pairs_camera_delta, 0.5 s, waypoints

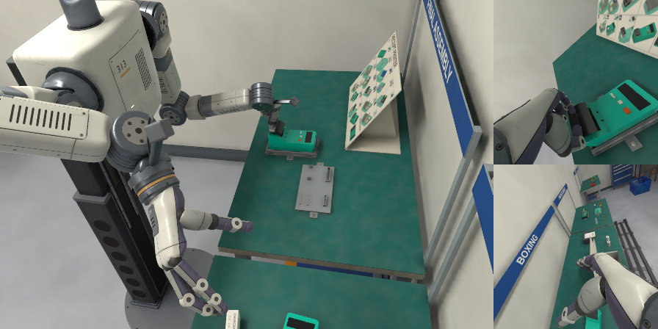R -20 137 533, 86 46 22, -30 81 -50, 96, tips 15 -12 123, 21 106 124, 4 106 125, -13 107 122, -28 104 102. L 102 -139 1420, 9 73 68, -23 68 -70, 13, tips 16 -27 107, 17 -66 108, 6 -45 63, -10 -43 56, -22 -42 51. Camera 961, -9 -73 -68

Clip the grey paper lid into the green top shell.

R: position x=+0 y=+0 z=+0 | L: position x=+0 y=+3 z=+1 rotation rx=+0.0 ry=-0.8 rz=-1.5 grip=-13 thumb thumb_x=+0 thumb_y=-4 thumb_z=-2 index index_x=+1 index_y=+7 index_z=-3 middle middle_x=+0 middle_y=+0 middle_z=+1 ring ring_x=+0 ring_y=+1 ring_z=+0 little little_x=+1 little_y=+0 little_z=+0
